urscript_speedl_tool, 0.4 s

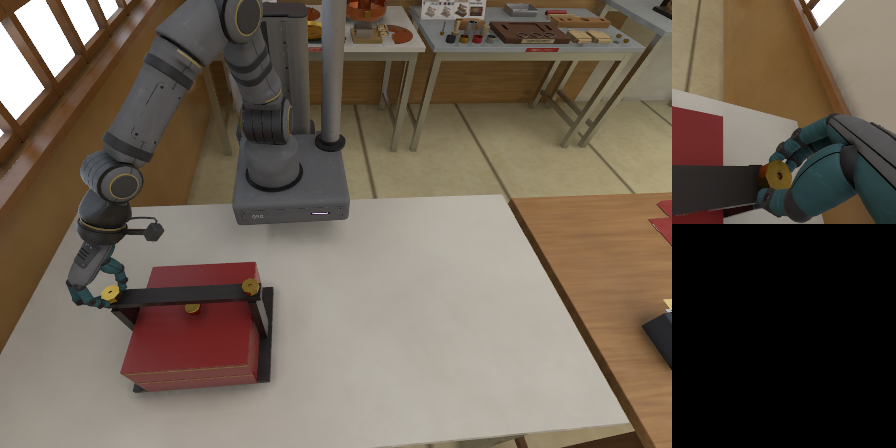R -371 539 280, 1 100 0, -60 1 -80, 22, tips 13 22 104, 20 56 106, 5 56 105. Base. Camera 754, 3 77 64, 100 -4 0

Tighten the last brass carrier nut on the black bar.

speedl(in_tool([-0.002, 0.002, -0.002, -0.01, 0.00, 1.68]), a=5)
rq_move(234)
set_thumb([0.000, 0.000, 0.000])
set_index([0.000, 0.000, 0.000])
set_middle([0.000, 0.000, 0.000])
set_base([0.000, 0.000, 0.000])
